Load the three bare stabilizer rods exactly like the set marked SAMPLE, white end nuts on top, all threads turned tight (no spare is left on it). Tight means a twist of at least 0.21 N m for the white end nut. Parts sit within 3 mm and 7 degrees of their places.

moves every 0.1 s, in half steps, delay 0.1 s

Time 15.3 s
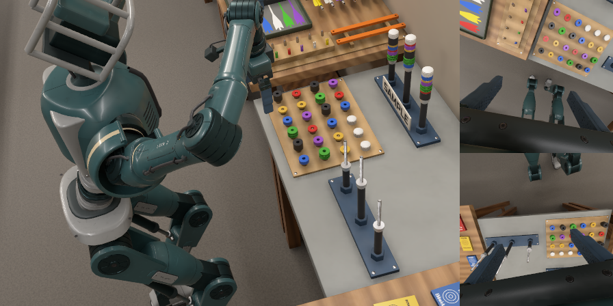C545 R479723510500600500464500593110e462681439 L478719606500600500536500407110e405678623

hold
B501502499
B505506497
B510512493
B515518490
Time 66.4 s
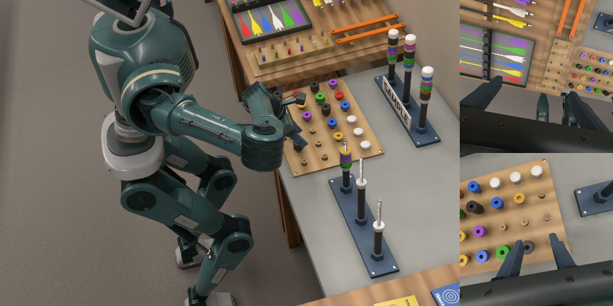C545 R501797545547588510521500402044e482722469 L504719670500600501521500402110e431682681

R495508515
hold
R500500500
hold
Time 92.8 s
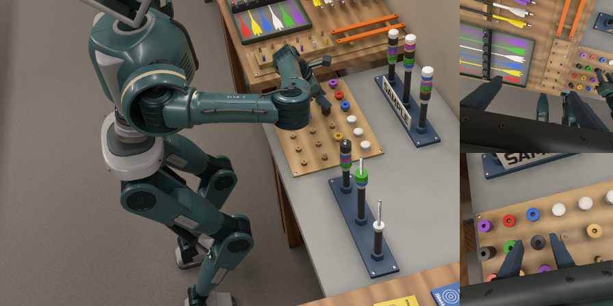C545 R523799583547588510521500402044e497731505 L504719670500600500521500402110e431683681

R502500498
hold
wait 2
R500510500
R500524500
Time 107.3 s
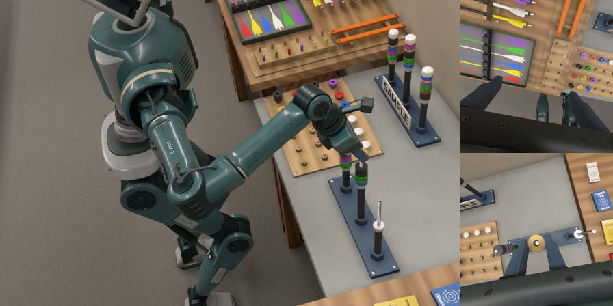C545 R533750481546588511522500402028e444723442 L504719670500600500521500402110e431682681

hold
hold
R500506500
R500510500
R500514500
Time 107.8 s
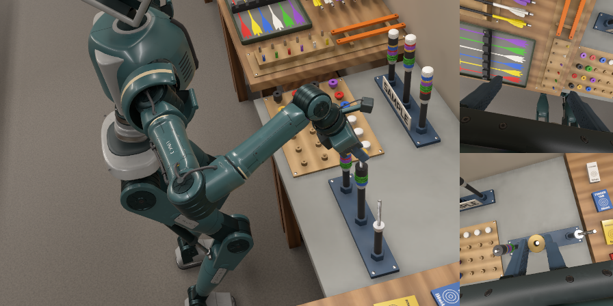C545 R534750481547588511522500402028e444723442 L504719670500600500521500402110e431682681

R500518500
R500534500
R500546500
R500534500
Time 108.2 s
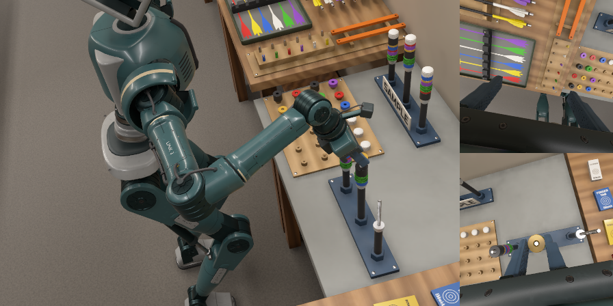C545 R534755481546588510521500402028e443724442 L504719670500600500521500402110e431682681

R500514500500500498516
hold
hold
hold
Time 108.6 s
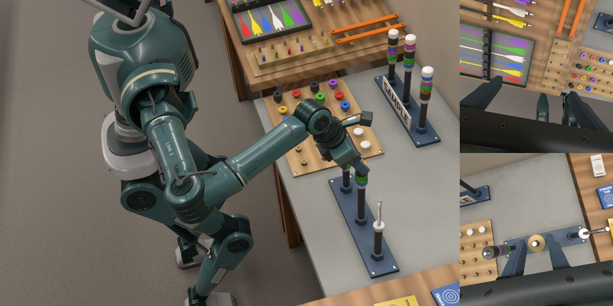C545 R534760481547588510521500402038e442725442 L504719670500600500521500402110e431682681

hold
hold
R487496496
R471494495
R452496503
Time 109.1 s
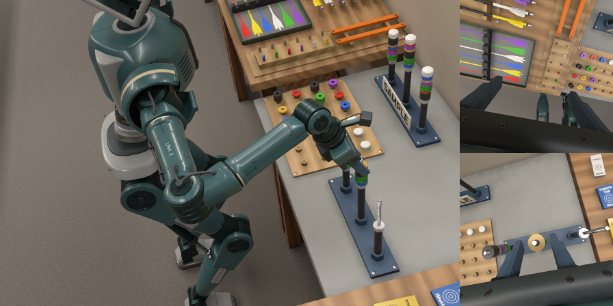C545 R533760481547588510522500402044e441725441 L504719670500600500521500402110e431682681

R440500517
R446516549
R458534579
R466544600500500502500
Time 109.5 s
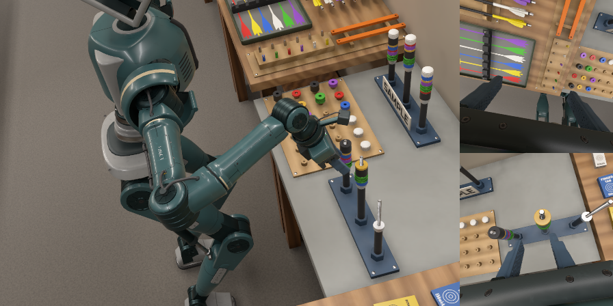C545 R523759484548587510521500402044e434727440 L504719670500600500521500402110e431682681

R469546608
R472548611
R475548615
R481548616e602486546
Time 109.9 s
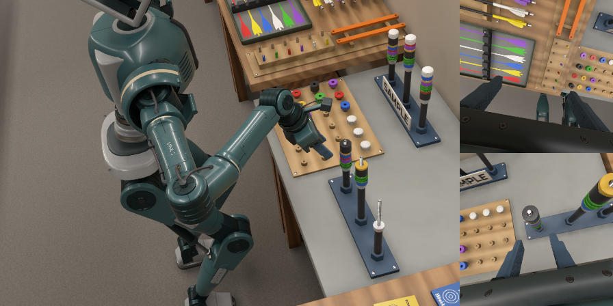C545 R515770508547588510521500402044e445725442 L504719670500600500521500402110e431682681

R485548613e609486559
R489546612502500502500
R491548616
R491548616
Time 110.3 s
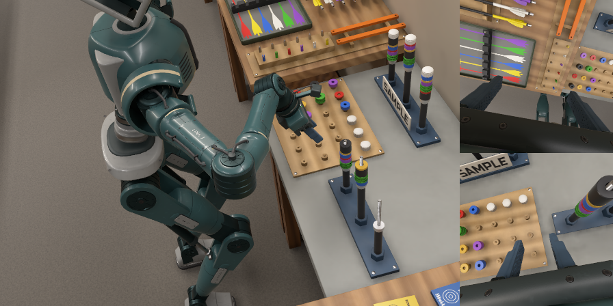C545 R511780533547588510521500402044e468723455 L504719670500600500521500402110e431682681

R491548614e591518613
R491546614
R491546614
R491542605
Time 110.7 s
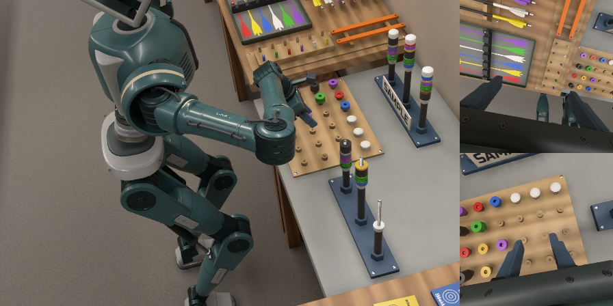C545 R510791558547588510521500402044e488727479 L504719670500600501521500402110e431682681

R493536591e530526594
R495524562
R497516539
R499506518
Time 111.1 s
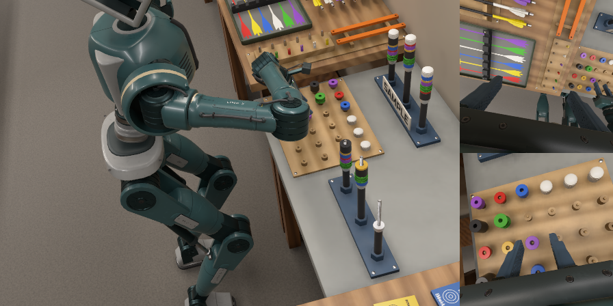C545 R508799577547588510521499402044e495733500 L504719670500600500521500402110e431682681

R499502506500500502500
hold
hold
R500510498
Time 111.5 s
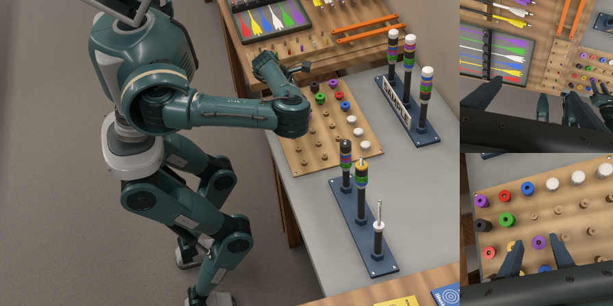C545 R508800580547588510521500402044e496734503 L504719670500600500521500402110e431682681

R500522498
R502536500
R500544500
R500538500
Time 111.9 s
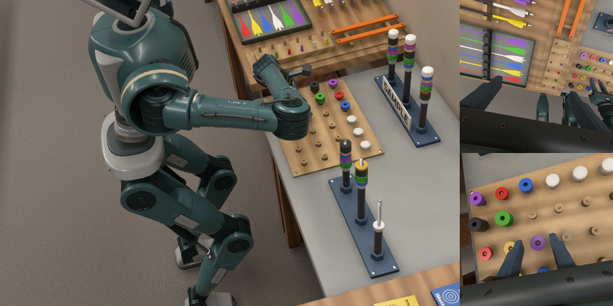C545 R508804580547588510521500402044e496737503 L504719670500600500521500402110e431682681

R500520500
R500508500
R500502500
hold
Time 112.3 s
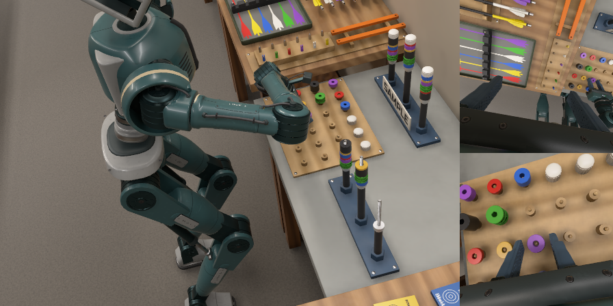C545 R508810580547588510521500402044e495740503 L504719670500600500521500402110e431682681

R500500500500500500473
hold
hold
hold
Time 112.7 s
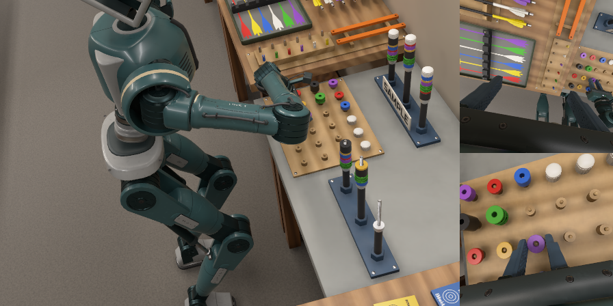C545 R508810580547588510521500402029e495740503 L504719670500600500521500402110e431682681

hold
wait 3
R500486500
R500468498e503476495
R504452487e501468485
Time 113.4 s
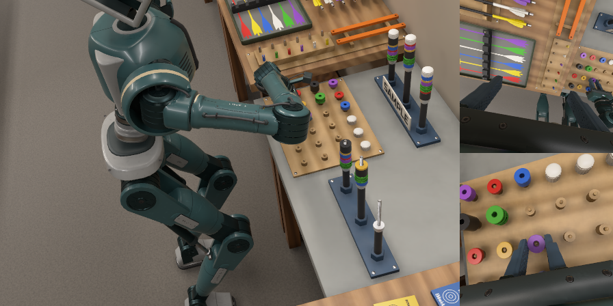C545 R508810580546588510521500402028e495740503 L504719670500600500521500402110e431682681

R507442472e498462466
R515438442e487460433
R522440414e474456407
R528440399e461456391
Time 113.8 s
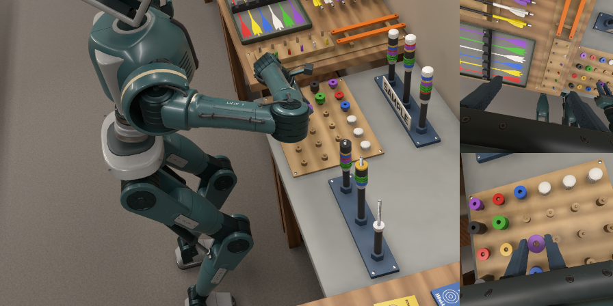C545 R510797573547588510521500402028e494732495 L504719670500600500521500402110e431682681

R529436395500500498500
R529436393
R529436393
R529436393
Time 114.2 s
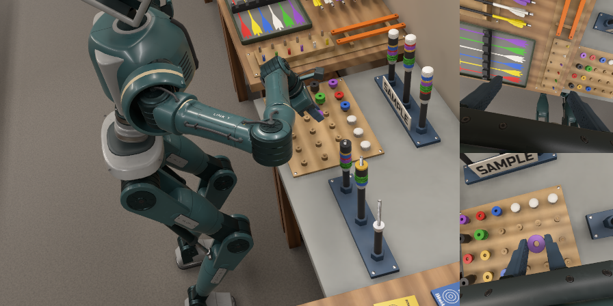C545 R516783550547588510521500402028e483724471 L504719670500600500521500402110e431682681

R529436393
R529436393
R531434392
R529434393498500498500
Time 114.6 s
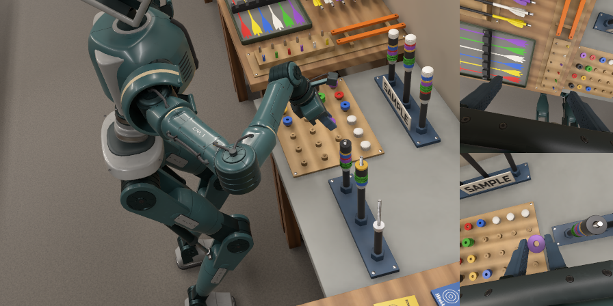C545 R521771530547588511521501402028e465721453 L504719670500600500521500402110e431682681

R528436391
R528438391
R529440393
R527456397
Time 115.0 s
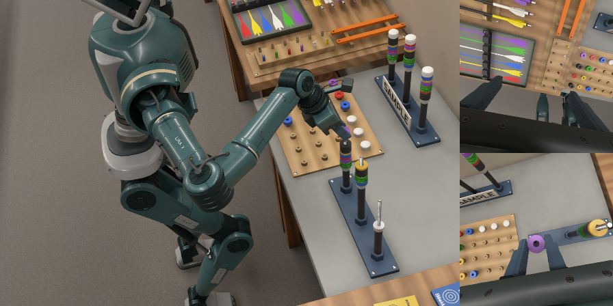C545 R528755503547588510521500402028e451722445 L504719670500600500521500402110e431682681

R525474406
R519490429
R512500457
R506502480
